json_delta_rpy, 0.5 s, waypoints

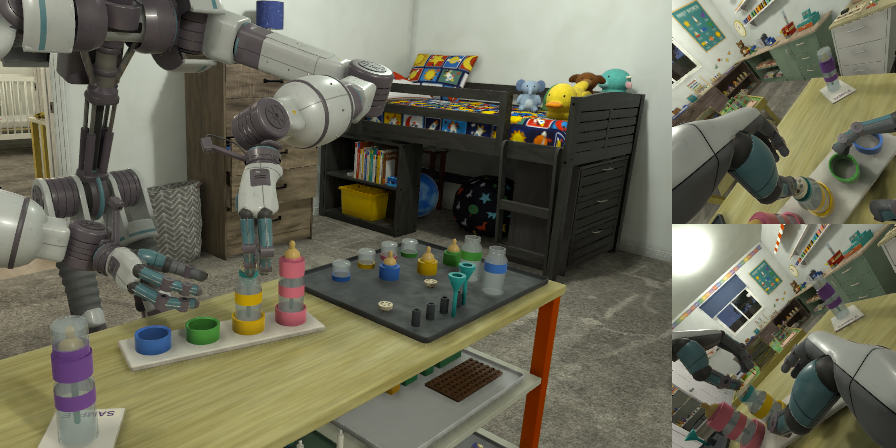R 556 -131 99, 64 73 -25, 75 -66 0, 73, tips 21 11 154, 30 104 155, 6 105 154. L 652 -70 157, -1 0 -100, -83 56 1, 35, tips 22 -30 153, 30 -86 154, 5 -86 154. Base. Camera 1442 -705 509, -66 70 -27, 72 69 4

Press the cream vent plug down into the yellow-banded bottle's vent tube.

{"right": {"position": {"x": 0.5, "y": -0.3, "z": -0.1}, "rotation": {"roll": -0.2, "pitch": -0.3, "yaw": -0.7}, "thumb": {"thumb_x": 0.0, "thumb_y": -0.1, "thumb_z": 0.0}, "index": {"index_x": 0.0, "index_y": 0.2, "index_z": 0.0}, "middle": {"middle_x": 0.0, "middle_y": -0.2, "middle_z": 0.0}}, "left": {"position": {"x": -0.9, "y": 0.4, "z": -16.9}, "rotation": {"roll": -0.3, "pitch": -0.2, "yaw": -0.9}, "thumb": {"thumb_x": 0.0, "thumb_y": 1.0, "thumb_z": 0.3}, "index": {"index_x": 0.9, "index_y": -0.9, "index_z": 0.0}, "middle": {"middle_x": 0.0, "middle_y": -0.6, "middle_z": -0.6}}, "base": {"forward": -0.6, "left": -0.3, "turn_left": 0.0}}
